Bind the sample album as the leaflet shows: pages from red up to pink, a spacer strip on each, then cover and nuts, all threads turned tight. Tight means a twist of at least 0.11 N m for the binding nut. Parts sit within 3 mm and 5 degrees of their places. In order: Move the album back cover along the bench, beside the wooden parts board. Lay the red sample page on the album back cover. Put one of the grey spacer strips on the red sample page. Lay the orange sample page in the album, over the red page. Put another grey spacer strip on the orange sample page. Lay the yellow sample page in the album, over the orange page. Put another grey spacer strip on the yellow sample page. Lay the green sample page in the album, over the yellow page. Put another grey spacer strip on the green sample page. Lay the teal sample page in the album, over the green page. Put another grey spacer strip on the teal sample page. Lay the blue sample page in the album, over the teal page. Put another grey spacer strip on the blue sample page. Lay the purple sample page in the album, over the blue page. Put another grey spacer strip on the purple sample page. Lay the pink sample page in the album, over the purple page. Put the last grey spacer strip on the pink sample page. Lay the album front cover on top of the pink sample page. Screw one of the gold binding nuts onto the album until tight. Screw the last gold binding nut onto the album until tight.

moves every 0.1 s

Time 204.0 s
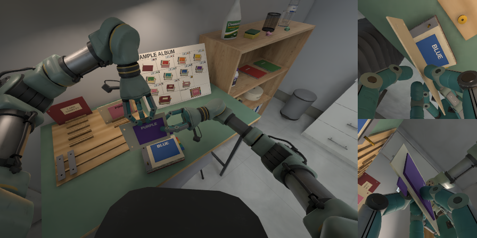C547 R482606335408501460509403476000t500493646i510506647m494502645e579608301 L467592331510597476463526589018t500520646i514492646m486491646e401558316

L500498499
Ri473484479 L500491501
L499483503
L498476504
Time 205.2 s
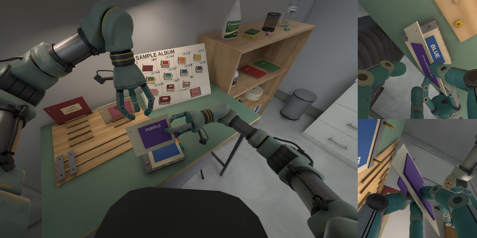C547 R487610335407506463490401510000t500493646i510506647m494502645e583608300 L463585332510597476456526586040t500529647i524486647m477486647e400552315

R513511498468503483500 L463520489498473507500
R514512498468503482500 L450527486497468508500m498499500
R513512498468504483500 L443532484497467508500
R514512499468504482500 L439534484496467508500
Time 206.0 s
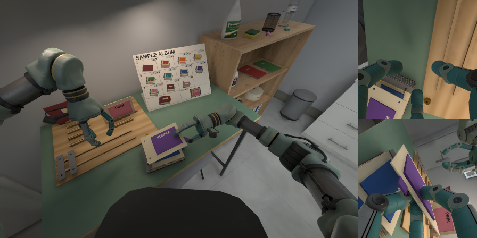C547 R496620334409516462460443572000t500493646i510506647m494502645e591603300 L424607322510597477405516525045t500530647i526485647m474485646e371567290

R506503499488501493500 L439534483497467509500
R504501499 L440536483501467509500
R502500499498500499500 L443537484506466511500
L450538484511466511500
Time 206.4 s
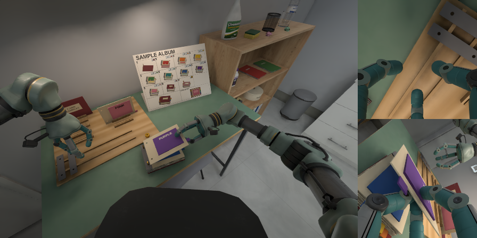C547 R497621335409518462458451576000t500493646i510506647m494502645e592601300 L403621317508598482401505485045t500530647i527484647m474485646e361569271

L459534486514467511500
L471526489514473509500
L481517493511480507500
L491508496507489504500
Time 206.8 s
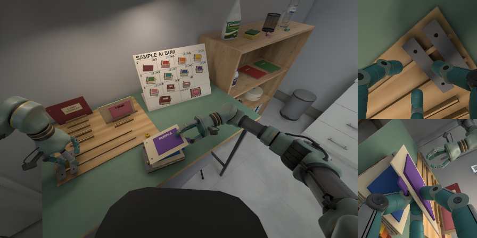C547 R497620335409518462458451576000t500493646i510506647m494502645e592601301 L393630314501600497410500457045t500530647i526484647m474485646e356566256

hold
L500500499501499500500
hold
hold
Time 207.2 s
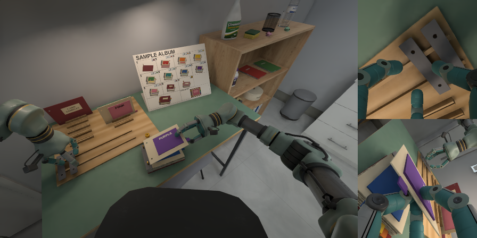C547 R497621335409518462458451576000t500493646i510506647m494502645e592601300 L392631314500600500412500453045t500530647i527484647m474485646e355565254

R499500497500500501500 L501501498
R497502497501501502500 L501504499
R494505495501501504500 L501508499
R492506495502501505500 L501510499
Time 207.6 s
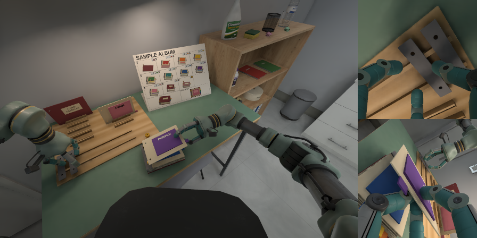C547 R496621334409516462460449576000t500493646i510506647m494502645e591603300 L392633314500600500412500453045t500530647i527484647m474485646e355566254

R492506495502501505500 L501511498
R493504496502501504500 L501509499
R496503497 L501508499
R499502498 L501506499
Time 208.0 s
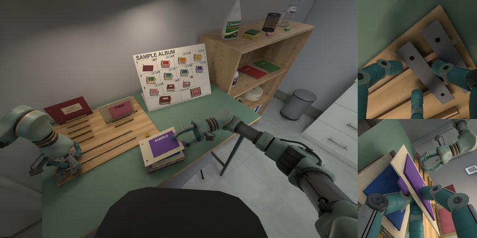C547 R493624333408512464463446575000t500493646i510506647m494502645e589606299 L392637314500600500412500453045t500530647i527484647m474485646e355567254

R501503499 L501505499
R501504498 L501503499
R501504498
R501504499
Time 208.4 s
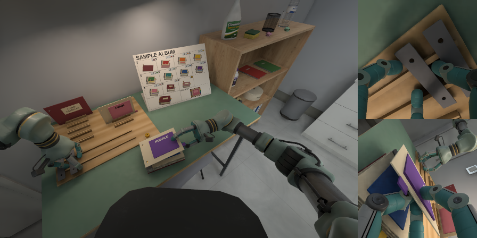C547 R493625333408512464463446575000t500493646i510506647m494502645e589607298 L392639314500600500412500453045t500530647i527484647m474485646e355567254

R501504499
R501505499
R501504498
R501503498
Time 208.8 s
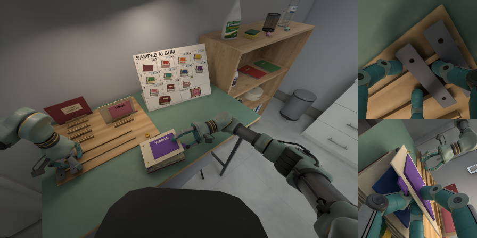C547 R493627333408512464463446575000t500493646i510506647m494502645e588608298 L392639314500600500412500453045t500530647i527484647m474485646e355567254

hold
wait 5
L502498499
hold
hold
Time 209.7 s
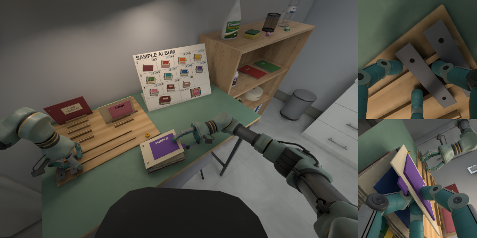C547 R493628333408512464463446575000t500493646i510506647m494502645e588608298 L392638314500600500412500453045t500530647i527484647m474485646e355568254

hold
R500498499501500499500t500517489i476485482m521489484 Lt500495500i496502500m503502500
R500497499501500497500t500513492i480488487m517492489 Li495503500m504503500
R500497498503500493500t500511494i483490490m514494492 Lt500494500
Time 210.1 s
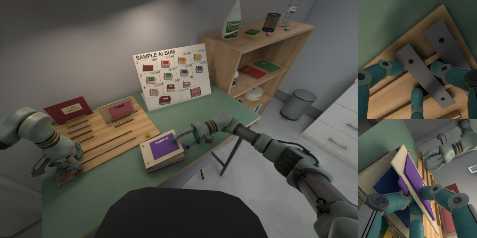C547 R493628333408514464462446575000t500493646i510506647m494502645e588607298 L392638314500600500412500453039t500527647i524486647m476486646e355568255

R500498498504500491500t500509496i486491492m511495494e504492504 Lt500494500i495503500m504503500
R501502498505500489500t500508496i487492493m510496495 Lt500497500i495503500m504502500
R501505499505500489500t500507496i489492493m509497495 Lt500500499m499500500
R501505499504500490500t500506497i490493494m508497496 Li495504499m499500500
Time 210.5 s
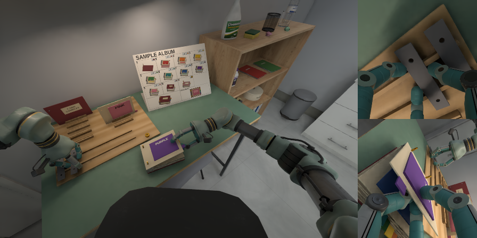C547 R493629333410526465456447572002t500492646i510506647m493502646e590604300 L392638314500600500412500453033t500525647i520487647m478487647e355567254

R501504499503500493500t500505498i492495496m506498497 Lt500500499i494504499
R501501499502500496500t500502499i497498499m502500499 Lt500494498i497503498m505503498
Rt500500499i500501500m500501500 Lt500492498i496503497m507504497
Rt500498500i502501500m499501500 Lt500494499i498503498m505503499
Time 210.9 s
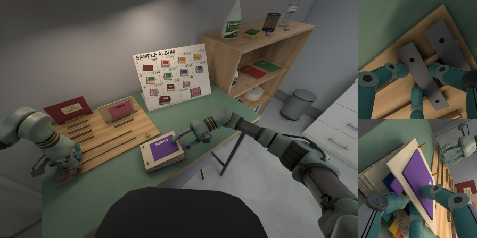C547 R493630333412533466453448571004t500491647i511507648m492502646e591602301 L392638314500600500412500453030t500524646i518489647m480487646e355567254

Rt500497500i503502500m498502500 Li497503498m502503499
Rt500496500i503502500m496503500
Rt500494499i504502499m494505500 Lt500495498i497504499m501504499
Ri501500499
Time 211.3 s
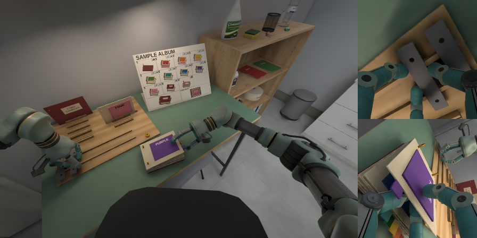C547 R493630333412533466452448571012t500486647i514509647m489504646e591602301 L392638314500600500412500453030t500524647i518488646m480487646e355567255

R501499499t500498500m497504501
hold
hold
hold
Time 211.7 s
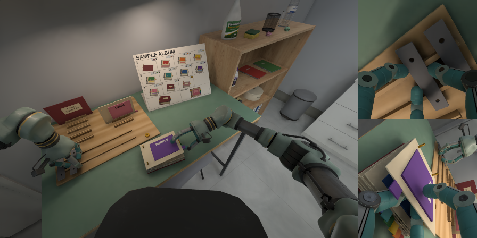C547 R493630333412533466453448571017t500484646i514508647m486507647e591602301 L392638314500600500412500453030t500524647i518488647m480488646e355567255

hold
R503499499
R507499501
R513499503
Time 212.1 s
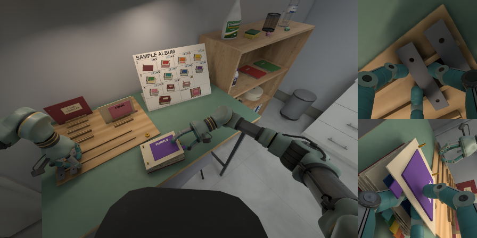C547 R494630333412533466452448571017t500484647i514508647m486508647e591602300 L392638314500600500412500453030t500524647i518488647m480488646e355567255

R518498506 Li498505498m501504499
R521498507
R523497508t500497500i502501500m498502500
R524495509 L500493498
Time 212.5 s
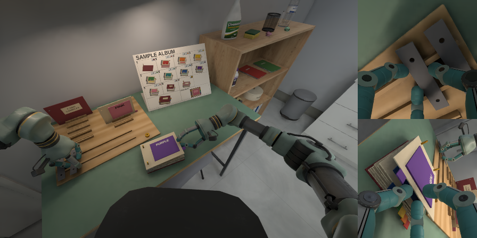C547 R500630336412533466453448571017t500484647i515509647m485508647e594600300 L392638314500600500412500453030t500525647i518489646m480488646e355567255

R525490509t500497500 L500488498
R526485509 L500483498
R526481508 L502484499500502500500
R521482507 L505485500500509500500t500494498
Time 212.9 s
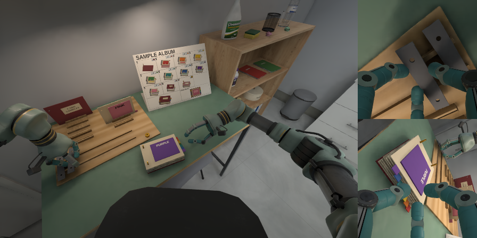C547 R508627339412533466453448571022t500481647i516509647m484510647e597596300 L392635314500600500412500453030t500525647i518489646m480488646e355566254

R515486505 L509487500500519500500m502504499
R508491502 L516485501500534500500
L523481501500548500500
L531477502500556500500t500493498
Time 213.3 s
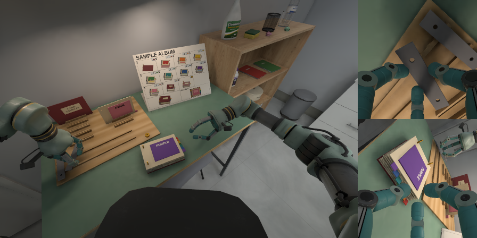C547 R513623341412533466453448571022t500481647i516509647m484510647e599593301 L396629314500600500401501487030t500525647i518489646m480488646e356567257

L537477502500559501500m503505499
L542481503500560501500i497505499
L546487504500560500500
L548492504500560500500m502505498
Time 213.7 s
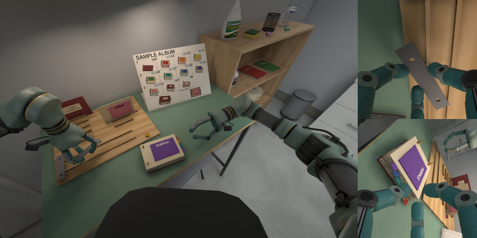C547 R513623341412533466453448571022t500481647i516509647m484510647e599593301 L410622316500600500417500556030t500525647i518489646m480489646e359570267

L549496504500560500500
L549498504500560500500
L549499504500560500500
L549499504500559500500
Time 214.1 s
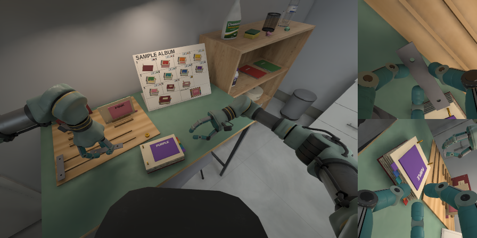C547 R512623341412533466452448571022t500481647i516509647m484510647e599594300 L427622318500600500476500597030t500525647i517489647m480489646e367572282

L549498504500560500500
L549499504500559500500
L548500504500560499500
L545501504500559499500
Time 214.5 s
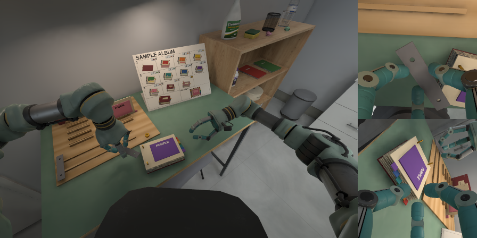C547 R512623341412533466453448571022t500481647i516509647m484510647e599594300 L444622320500600500546500589030t500525647i517489647m480489646e378571297

L539501503500558499500
L529501502500548500500
L519501501501535500500
L510500500501519500500
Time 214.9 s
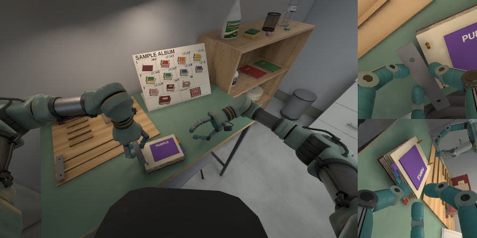C547 R512623341412533466453448571022t500481647i516509647m484510647e599593300 L455623321500600500589500546030t500525647i517489647m480489646e387568306

hold
L501499499500502499500
hold
L500499499
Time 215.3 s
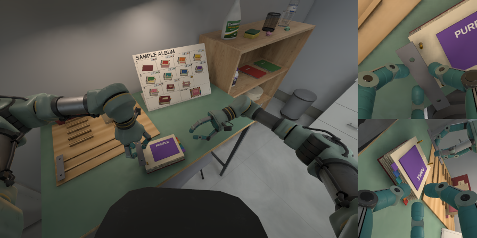C547 R512623341412533466453448571022t500481647i516509647m484510647e599594300 L456623321500600500592500539030t500525647i517489647m480489646e388568307

hold
L502500499
L503502500t500492497i498505498m502504499
L506506501501500499500
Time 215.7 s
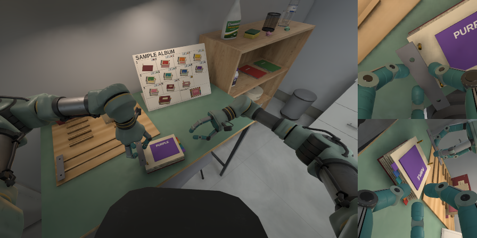C547 R512623341412533466453448571022t500481647i516509647m484510647e599594300 L457623321501600500592499539030t500525647i517489647m480489646e388568307

L508508502501500498500
L508508502501500498500
L506506502501500498500
L503505501
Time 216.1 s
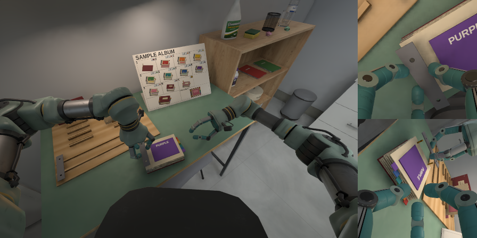C547 R512623341412533466453448571022t500481647i516509647m484510647e599594300 L459626323503600501592497539030t500525647i517489646m480489646e389571307

L501504500
L500503499
L500503499
L500503499
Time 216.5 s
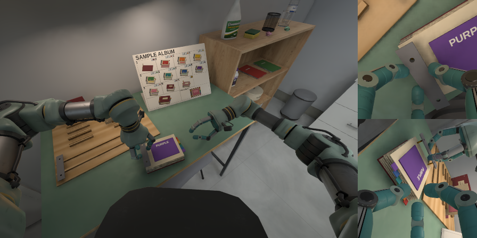C547 R512623341412533466453448571022t500481647i516509647m484510647e599594300 L460628323503600501592497539030t500525647i517489646m480489646e389572307

L500503499
L500502499
L500502498
hold
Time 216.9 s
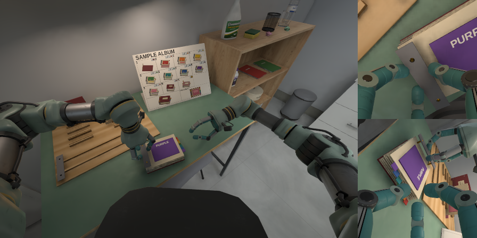C547 R512623341412533466453448571022t500481647i516509647m484510647e599594300 L460630323503600501592497539030t500525647i517489646m480489646e389573307

hold
L500499499
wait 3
L501501499
L501503499
L500505499
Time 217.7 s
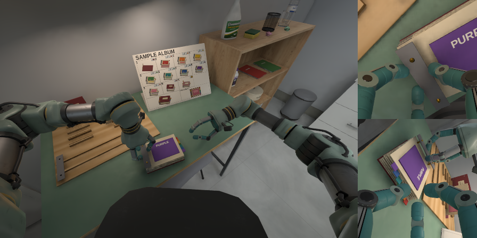C547 R512623341412533466453448571022t500481647i516509647m484510647e599594300 L460630323503600501592497539030t500525647i517489646m480489646e389573307

L500504499t500494498i499504499m502503499
Lt500498500i500501500m501501500
L500501499t500501500i501499500m499500500
Lt500502500i502499500m498499500
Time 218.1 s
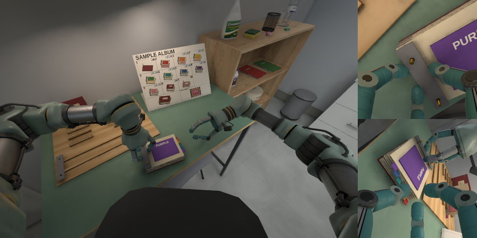C547 R512623341412533466453448571022t500481647i516509647m484510647e599594300 L460632323503600501592497539031t500526648i518489647m479488646e389574307

Lt500503500i503499500m497499500
Lt500504500i504498500m496498500
Lt500505499i507497500m495497500
Lt500502499m497498500
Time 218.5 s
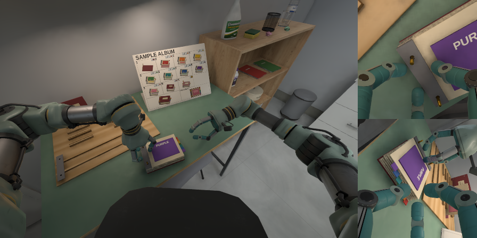C547 R512623341412533466453448571022t500481647i516509647m484510647e599594300 L460632323503600501592497539038t500529648i521487646m476487647e389574307

Lt500500499
hold
Lt500499500
hold
L500498499
L500493499500499500500
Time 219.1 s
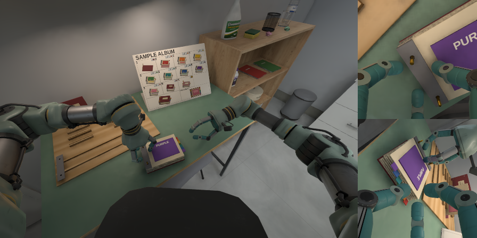C547 R512623341412533466453448571022t500481647i516509647m484510647e599594300 L460632323503600501592497539044t500530647i526485646m474485647e389574307

L499486501500498500500t500496500i497502500m504502500
L495478506500493500500t500491500i493504500m507504500
L490472513500487500500t500496499i495503499m505502499
L483469523500478500500t500498500i498501500m502501500
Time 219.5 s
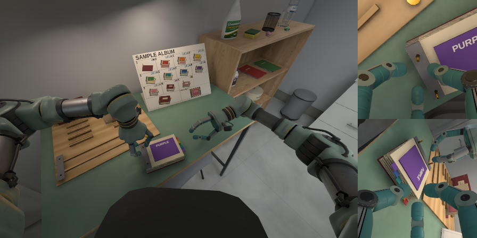C547 R512623341412533466453448571022t500481647i516509647m484510647e599594300 L458625326503600502588496548032t500524646i521488646m479488646e388571307

L477469531500471500500t500496500i496502500m504502500
L473471537500465500500t500496501
L471473539501462500500t500495500m504502500
L471474540501460500500t500498499i497502499m503502499
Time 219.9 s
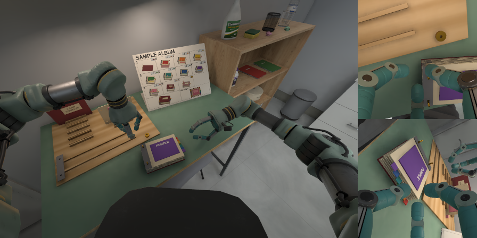C547 R512623341412533466453448571022t500481647i516509647m484510647e599594300 L448615339502600503560496580024t500520647i518490646m483490646e385565305

L471475540501460500500t500495498i493504497m507504497
L471475540500460500500t500499500i499501500m501500500
L471476541500460500500t500501501
L472478541501461501500t500502501
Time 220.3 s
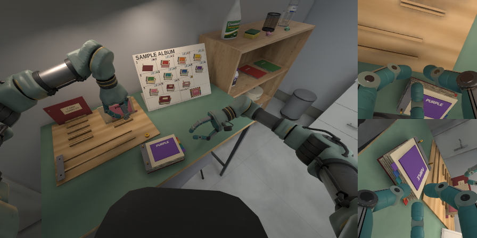C547 R512623341412533466453448571022t500481647i516509647m484510647e599594300 L439608352501600503521496598019t500518646i515491646m485491646e385560305

L472482540501461501500
L472488540501462501500
Re497499502 L471492540501462500500e516499512
L473495537501465500500e518502513
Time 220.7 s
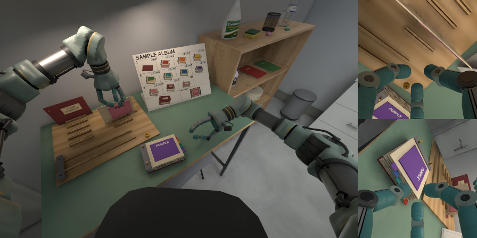C547 R512623341412533466453448571022t500481647i516509647m484510647e599593300 L427603368499600504469496595021t500519646i516491646m484490646e388558308

L477497532501469500500e518500513
L483498523500477501500
L489499515501484501500
L495498507
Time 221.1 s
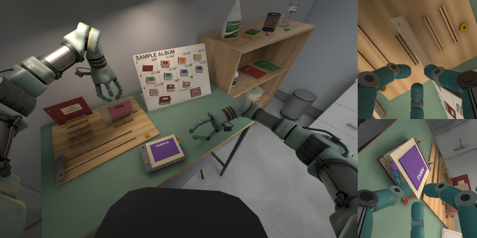C547 R512623341412533466453448571022t500481647i516509647m484510647e599594300 L421603376498600503444496583021t500519646i516491646m484490646e393557311

L498498502501497500500
hold
L500498498500500500500
hold
L501499499
L501501499
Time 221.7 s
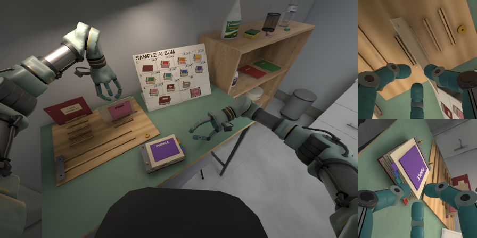C547 R512623341412533466453448571022t500481647i516509647m484510647e599594300 L421603377498600503443496582021t500519646i516491646m484490646e393557311

L501505499
L500510499
L500515499501500500500
L500518499
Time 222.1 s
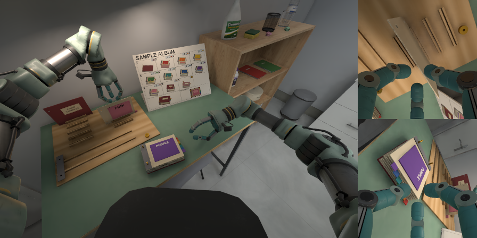C547 R512623341412533466453448571022t500481647i516509647m484510647e599594300 L421605377497600503443496582021t500519646i516491646m484490646e393559311

L500519499501500501500
L500515499
L500510498t500496500i497501500m503502500
L500504498t500495500i496502500
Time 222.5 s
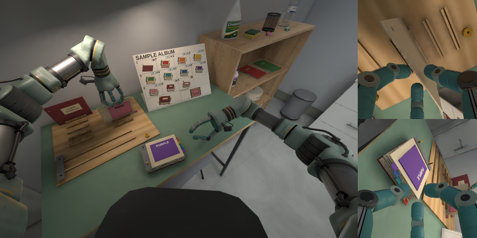C547 R512623341412533466453448571022t500481647i516509647m484510647e599594300 L421612377497600504443495582021t500519646i516491646m484490646e393563311

L500501498t500495500m504502500
Lt500495500i496502500m504502500
Lt500495500i496502500m504502500
Lt500495500i496502500m504503500
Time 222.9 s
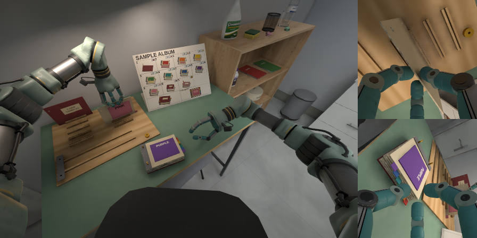C547 R512623341412533466453448571022t500481647i516509647m484510647e599594300 L420613377497600504443494582009t500512647i511493646m489493646e393564311

Lt500495500i496502500m504503500
Lt500500499i496503500m504503500
Lt500501500i500501500m505503500
Lm505504499
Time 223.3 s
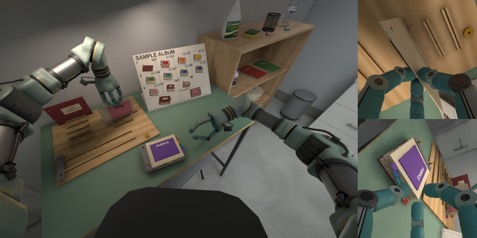C547 R512623341412533466453448571022t500481647i516509647m484510647e599594300 L421613377497600504443494582004t500511647i508495647m492495647e393564311

Lt500494498i495503497m505503497
Lt500488494i487508492m511507491
Lt500482491i480511487m518511486
Lt500483490i481512486m518512485
Lt500484491i482511487
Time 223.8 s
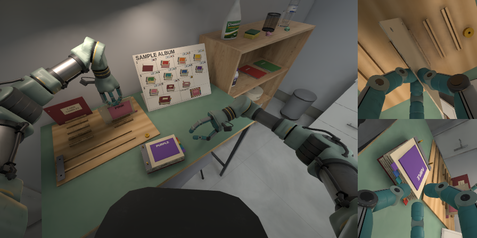C547 R512623341412533466453448571022t500481647i516509647m484510647e599594300 L421613377497600504443495582000t500509646i506496646m495496646e393564311

Lm518512486
Li482511487m517511487
R499498498502500501500
R497496498505499503500
R495493498510498507500 L501495499
R493491498514497510500 L501491498501500500500
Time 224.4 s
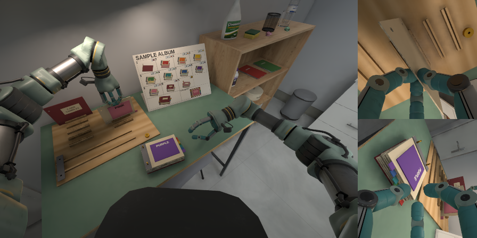C547 R511622341411531467454440566022t500481647i516509647m484510647e599594299 L421612377497600504443494582000t500508646i506496646m495496646e393564311

R490489498518496513500 L502483497
R488487498522495515500 L502474495502500501500
R487486498524494517500 L505461493504500503500
R487485498525494518500 L507451489507500505500e495468496
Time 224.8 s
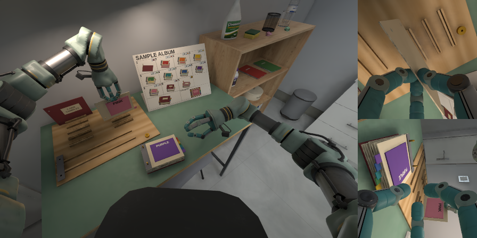C547 R507618341408523468464418545022t500481647i516509647m484510647e598597298 L421603376495600508443491582000t500508646i506496646m495496646e392559310

R487486498525494518500 L512443484509500506500
R487486497525495518500 L516442478509500506500
R487485497525495517500 L524450471506501504500e499463495
R487486498525495517500 L531463465501503502500e503470498
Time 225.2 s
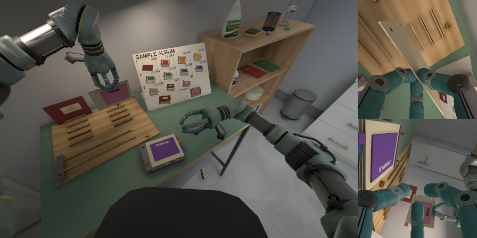C547 R503612340406514467479404519022t500481647i516509647m484510647e594601299 L426585370489598517444479580000t500508646i506496646m495496646e389545307

R487486499525494517500 L539481459495504498500
R486487499524494517500 L544495455489506495500
R488488499521495516500 L548507453485507492500
R489489499518496514500 L549513453483507491500
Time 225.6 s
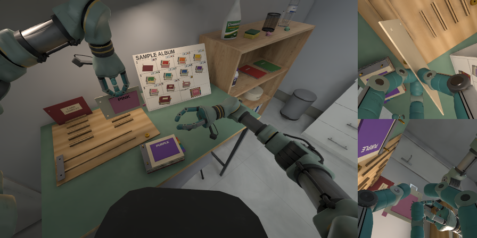C547 R498609340407504464499401490022t500481647i516509647m484510647e588604300 L441582356494599509449489585000t500508646i506496646m495496646e391542308

R492491498514497510500 L549516452482507490500
R495493498510498506500 L548517452482508490500
R498496498505499503500 L545515455483508491500
L540514461485507492500
